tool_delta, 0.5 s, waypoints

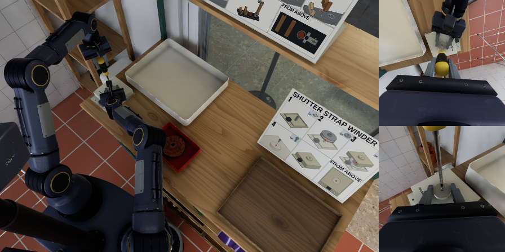R -380 1104 795, -29 49 82, 94 0 33, 44. L -378 925 797, 0 100 0, -88 0 -48, 28. Base. Camera 1157, 0 88 47, 100 0 0

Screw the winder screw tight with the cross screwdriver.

R497500500500499500490 L500500500500500381472 B500500500
